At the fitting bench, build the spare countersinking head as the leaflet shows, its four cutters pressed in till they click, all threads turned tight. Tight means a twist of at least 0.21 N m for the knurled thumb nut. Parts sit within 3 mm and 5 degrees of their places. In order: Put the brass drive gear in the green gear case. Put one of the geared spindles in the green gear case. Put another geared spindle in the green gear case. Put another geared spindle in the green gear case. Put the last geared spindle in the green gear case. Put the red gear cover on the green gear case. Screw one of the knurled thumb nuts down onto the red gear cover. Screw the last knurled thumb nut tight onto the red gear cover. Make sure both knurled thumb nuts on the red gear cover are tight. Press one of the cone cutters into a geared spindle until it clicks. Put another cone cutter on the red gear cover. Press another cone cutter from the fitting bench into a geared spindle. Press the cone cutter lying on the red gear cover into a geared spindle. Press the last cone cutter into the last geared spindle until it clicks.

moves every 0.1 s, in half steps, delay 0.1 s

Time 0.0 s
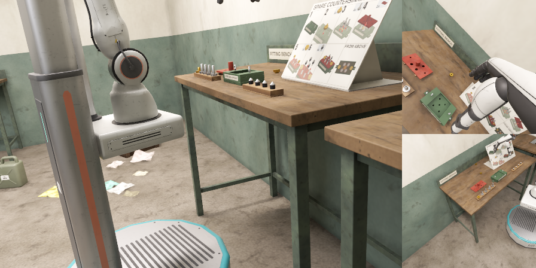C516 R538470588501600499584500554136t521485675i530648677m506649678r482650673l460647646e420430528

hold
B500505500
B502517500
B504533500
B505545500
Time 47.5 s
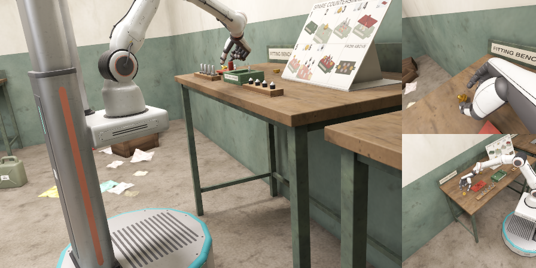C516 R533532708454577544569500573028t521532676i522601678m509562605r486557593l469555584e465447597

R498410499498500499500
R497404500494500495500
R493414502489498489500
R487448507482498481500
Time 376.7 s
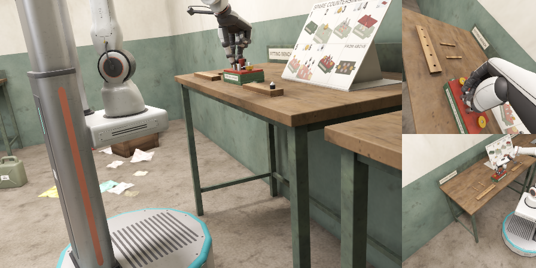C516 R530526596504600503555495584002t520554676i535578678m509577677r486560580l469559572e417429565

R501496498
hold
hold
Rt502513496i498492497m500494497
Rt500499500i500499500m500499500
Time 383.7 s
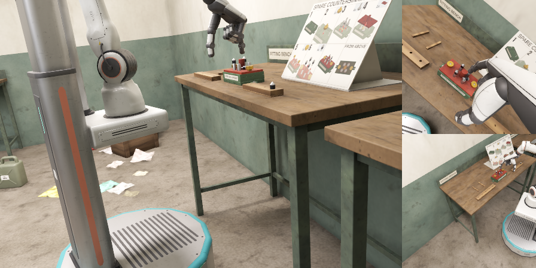C516 R521518573487599503588511547079t521506677i541656672m508557591r486554584l469553577e404430568

hold
R500500500
hold
R500502500
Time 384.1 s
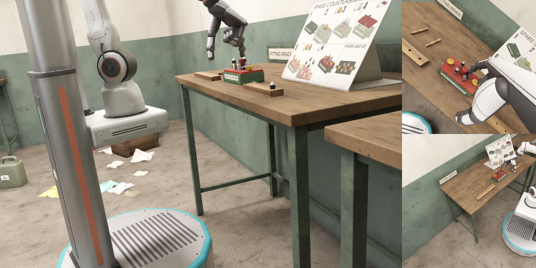C516 R521520573486599502588512546079t521506677i541656672m508557591r486554584l469553577e404430568

R500514500
R502528501
R502534501500498500500
R499532502
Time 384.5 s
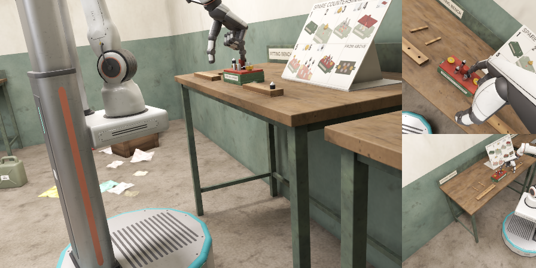C516 R521525573486599502588512547079t521506677i540655672m508557591r486554584l469553577e406430568

R499524502i501501500
R499518502
hold
hold
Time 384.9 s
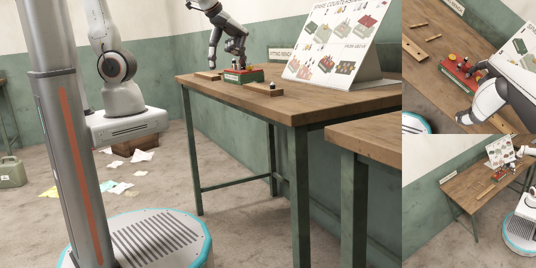C516 R521528573486599502588511547079t521506677i540655673m508557591r486554584l469553577e406430568

R500504500
R502504497
R504502495
R505502496
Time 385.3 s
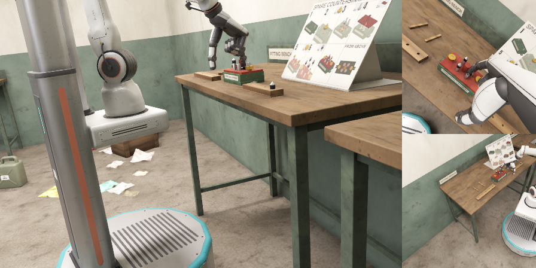C516 R522528572487599503588510547079t521506677i541655673m508557591r486554584l469553577e407430568

R505502496
R504502495
hold
R501502498
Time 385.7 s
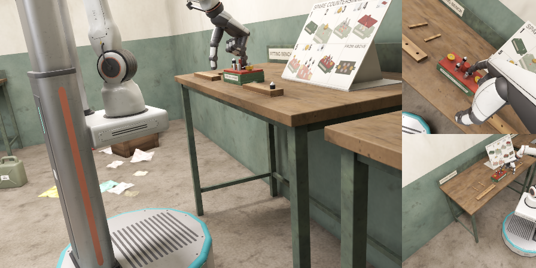C516 R523528572487599503587511548079t521506677i542656672m508557591r486554584l469553577e408430568

hold
hold
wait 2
R502502497
R505502494
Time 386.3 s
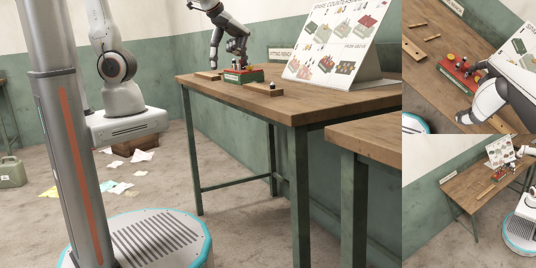C516 R523528572487599503587511547080t521506677i542657672m508557591r486554584l469553577e408430568

R506502492
R506502492
R506502492
R506502492
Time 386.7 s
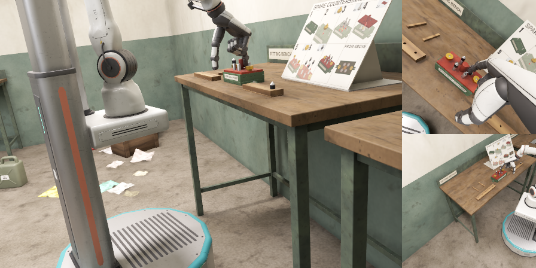C516 R524528570487599503587511548080t521506677i542657672m508557591r486554584l469553577e410429567

hold
R501502496
hold
hold
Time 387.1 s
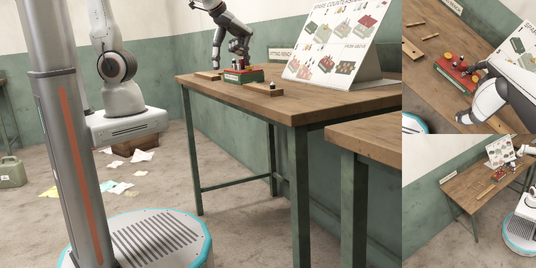C516 R525528569487599503587511548080t521506677i542657672m508557591r486554584l469553577e411429567

R495502504498510503500
R491502508499518502500
R489502511497522500500
R488502516496526502500
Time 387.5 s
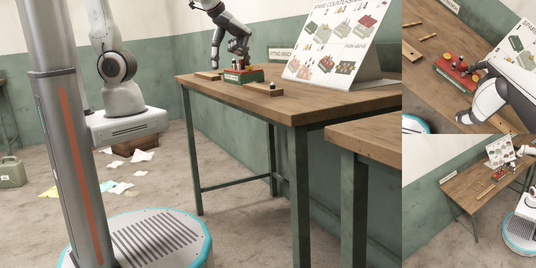C516 R524528571487599504591510540080t521506677i542657672m508557591r486554584l469553577e406430568

R487502520498530503500
R487504520498532503500
R487504520499532502500
R488504519499528502500
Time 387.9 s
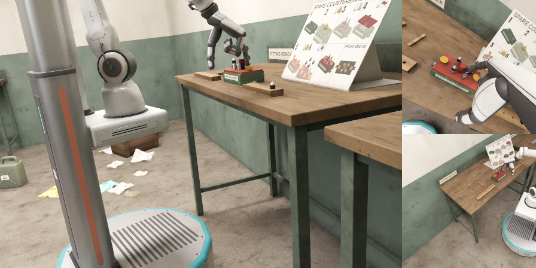C516 R521528575488599506598511519080t521506677i543658672m508557591r486554584l469553577e398432567

R492504514498524503500
R495504509498516503500
R498504506498508503500
hold
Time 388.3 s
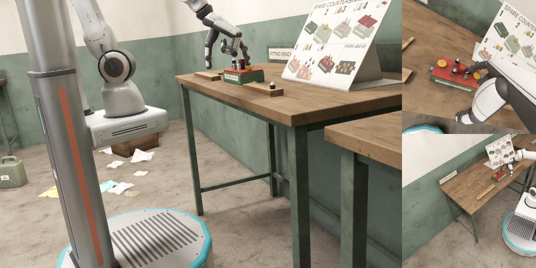C516 R520528578490599508599510505080t521506677i543658672m508557591r486554584l469553577e395433565

R498504499499502504500
hold
hold
R503498500
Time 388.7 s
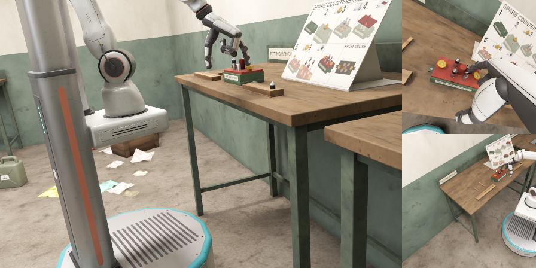C516 R520528579489599508599510504080t521506677i543658672m508557591r486554584l469553577e395433565

R503492500499498504500
R505490491499486504500
R505492481499474502500
R502494474500466500500
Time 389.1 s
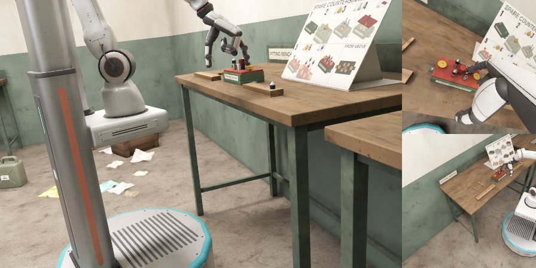C516 R520527577487599507599512511079t521506677i541657672m508557591r486554584l469553577e397432566

R501496473500464500500
R500500474501466498500
R500506477501470498500
R499510484500478500500
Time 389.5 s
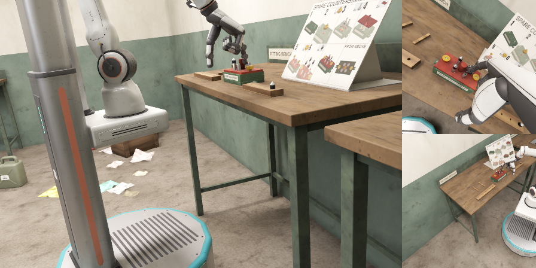C516 R520527571487599503593511536080t521506677i541656672m508557591r486554584l469553577e403431568

R499514492500488503500
R498516496500494503500
R500516497500498500500
R500512500
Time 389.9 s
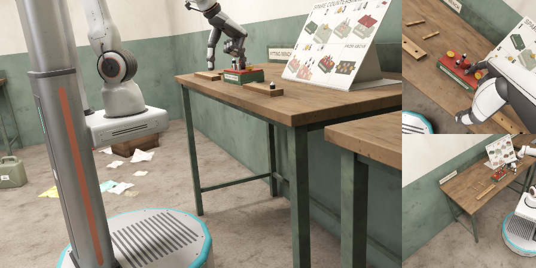C516 R520530570485599502589512544080t521506677i541656672m508557591r486554584l469553577e406430568

R500508500
R502504501
R504502501
R506500502
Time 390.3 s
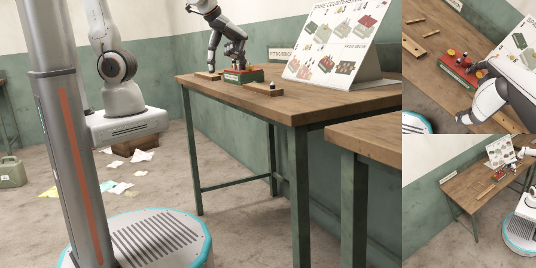C516 R521531570486599502589512544080t521506677i541656672m508557591r486554584l469553577e407430568

R506500502
R503500502
hold
hold
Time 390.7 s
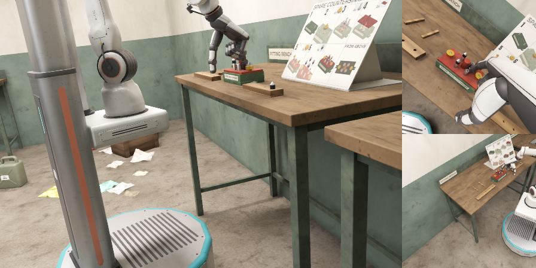C516 R522531570486599502589512544080t521506677i541656672m508557591r486554584l469553577e408430568

R497488500
R496476499
R497466498
R498460499
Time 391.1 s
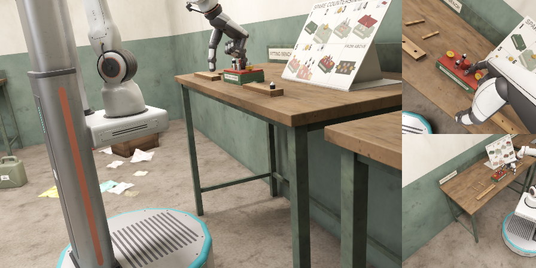C516 R521528570486599502589512544080t521506677i541656672m508557591r486554584l469553577e406430568

R500464500
R498474499
R500486500
hold
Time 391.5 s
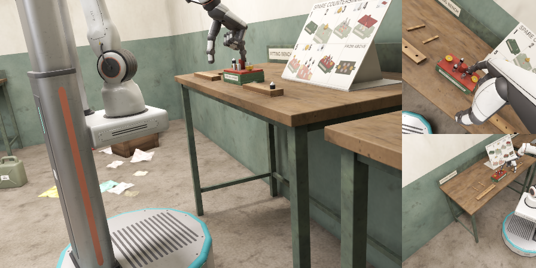C516 R521521570486599502589511544080t521506677i541656672m508557591r486554584l469553577e404430569

hold
hold
R500486500
R505470504
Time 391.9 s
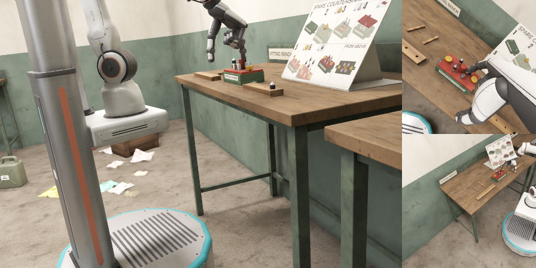C516 R521521570486599502589512544080t521506677i541656672m508557591r486554584l469553577e404430568

R523464513499498494500
R542472525499498489500
R559488535501496486500
R569500541501496483500
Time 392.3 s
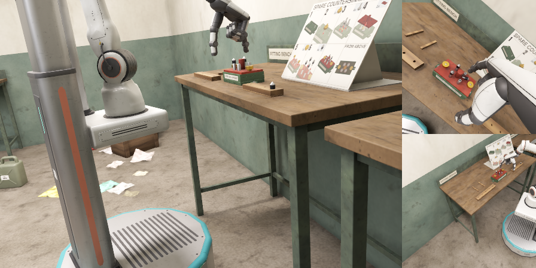C516 R528515574491600501589507545080t521506677i541656672m508557591r486554584l469553577e407430567

R571506539501496483500
R560506536501496483500
R543504526501498486500
R528502516500498490500
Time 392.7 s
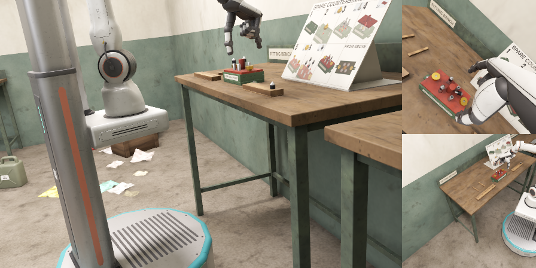C516 R542516582501600501588498548080t521506677i541656672m508557591r486554584l469553577e414429565

R512500507
hold
R500500500
hold
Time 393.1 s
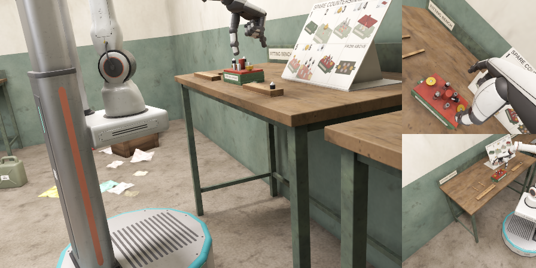C516 R545516584504600501587496549080t521506677i541656672m508557591r486554584l469553577e415429565

hold
Rt500497500i496499501m500500501
Rt500491500i490497502m501501505r500500501l500500501
Rt501484500i488494504m501501508r500501505l501500502
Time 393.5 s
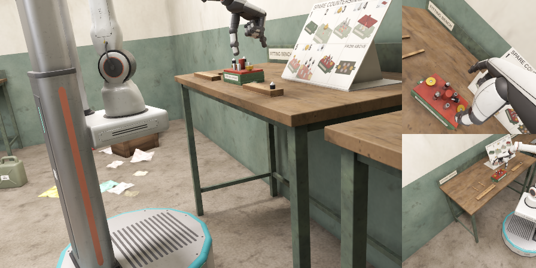C516 R545516584504600501587496549083t521502677i537656673m508557592r486554584l469553577e415429565

Rt501483498i489493503m501504512l501500502
Rt501488498i490494502m500504510r500502508l501502505
Rm500503506l501502505
Ri496499500r499502504
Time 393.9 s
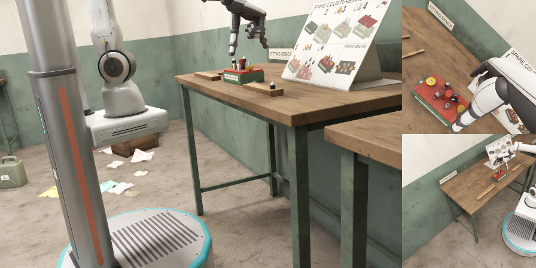C516 R545516584504600501587496549099t522485675i523649676m508562605r486556592l469555583e415429565

hold
Rr500501501l500500501
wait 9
R498502499t500502501i500492502
R500506500t500507502i500487502
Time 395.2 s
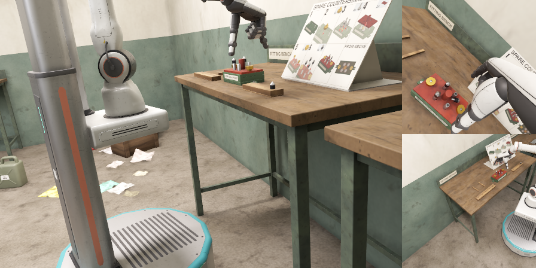C516 R545516584504600501587496549098t522484675i521646677m509562605r486557594l470555584e415429565

R500508500t500512501i500483501
R500508500501502498500t500513501i500488500
R498508499i500489500
R498506499i500488500
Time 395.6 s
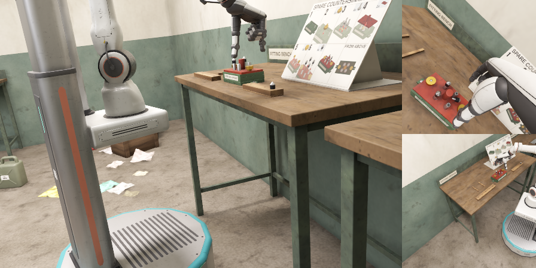C516 R545518584505600502588495548073t522500678i521627678m509562605r486557594l470555584e415429565

R500508500t499503498i500488500
R500508500t500509499i500489497
R500508500t500511500i500488489
R498506499t500512500i501488482
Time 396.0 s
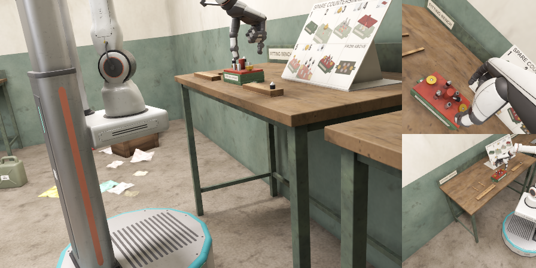C516 R545520584505600502588495548057t522508677i522610674m509562605r486557594l470555584e416429565

R498508499t500512500i502489482
R500508500t500511497i502490490
R500508500t500510493i502490497
R500506500t500510485i501494499
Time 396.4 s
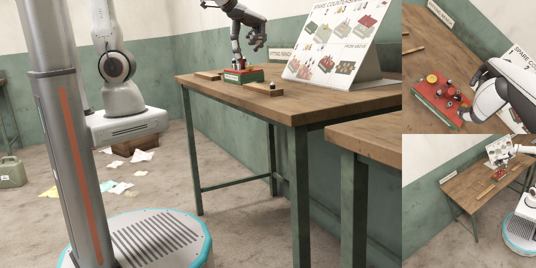C516 R545522584505600502588495548035t522522674i524596657m509562605r486557594l470555584e417429565

R498506499t501510481i500494500
R500508500500502500500t502510486i500497500
R500508500t502509493i500497500
R499508502t501508498
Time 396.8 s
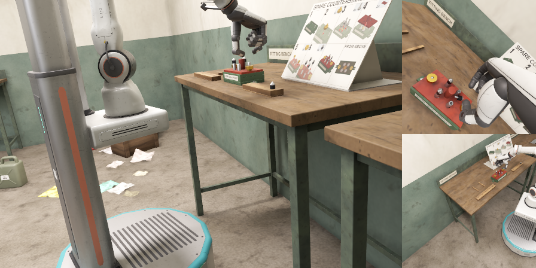C516 R545524584505600502588495547019t524535656i524591657m509562605r486557594l470555584e417429565

R497508500t500506499
R498508499t500504500
R500508500t500503500
R500508500t500499499i500498499
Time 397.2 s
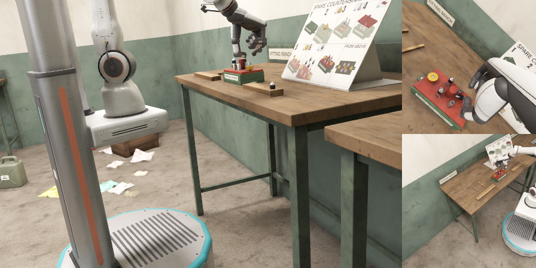C516 R545526584505600502588495547013t524542655i524591657m509562605r486557594l470555584e418429565

R500508500t501503498i501494498m500500497r500500497l501501498
R498508499t501500500i500498500m500500501r499500500l501500500
R498506499t501504499i501496498m500500499r500500498l500500499
R500506500t500500501i500503501m500501502r500500501l500500501
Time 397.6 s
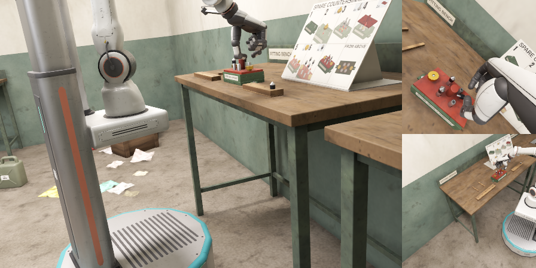C516 R545528584505600502588495547010t525543654i525588656m509561604r486557593l470555584e418429565

Rr500500501l500500501
hold
Rm500500501
hold
R498502499
R498512499501502498500
